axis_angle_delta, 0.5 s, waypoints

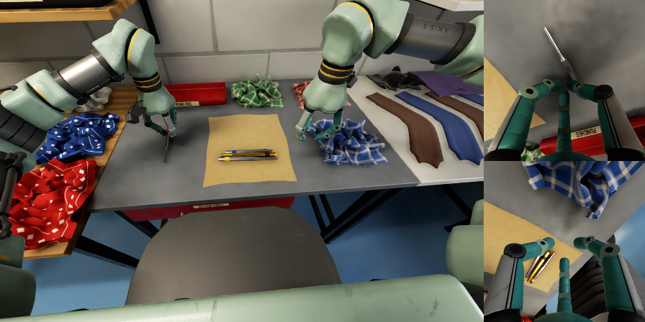R 446 -220 880, 0 0 -100, -100 -1 0, 36, tips 0 -26 146, 22 13 147, -23 13 147. L 542 187 826, 0 0 -100, -10 100 0, 10, tips 0 14 146, 11 -6 146, -11 -6 146. Base. Head -5 51. Camera 101 -7 1211, 62 -5 -78, -8 -100 0

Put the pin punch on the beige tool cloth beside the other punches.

right position: 0.0 0.0 0.0; gripper: 3.6; thumb: 0.0 0.0 0.0; index: -0.1 0.0 0.0; middle: 0.0 0.0 0.0
left position: 0.0 0.0 0.0; rotation: -0.56 0.79 0.25 0.2; gripper: 0.0; thumb: 0.0 -0.7 0.0; index: -0.7 0.5 0.0; middle: 0.7 0.3 0.0
base: 0.0 0.0 0.0
